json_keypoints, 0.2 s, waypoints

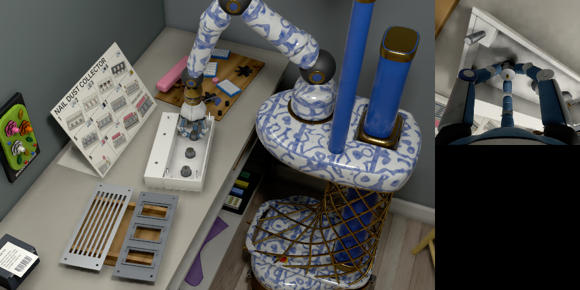R 446 100 35, 2 0 -100, -26 97 -1, 28, tips 0 -21 147, 19 11 147, -20 12 146. Base. Camera -214 1438 1462, 28 -65 -71, -92 -38 -1
{"arm": {"points": [444.2, 99.8, 154.8, 452.4, 76.6, 35.0, 440.1, 122.5, 34.6], "thumb": [0.0, -20.7, 146.5], "index": [18.6, 11.1, 146.9], "middle": [-19.8, 11.5, 146.4]}, "base": [0.0, 0.0, 0.000]}

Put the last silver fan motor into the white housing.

{"arm": {"points": [443.8, 99.7, 159.6, 453.5, 70.9, 39.8, 438.2, 127.9, 39.5], "thumb": [0.0, -27.5, 146.5], "index": [24.3, 13.9, 146.8], "middle": [-24.6, 14.4, 146.4]}, "base": [0.0, 0.1, 0.000]}
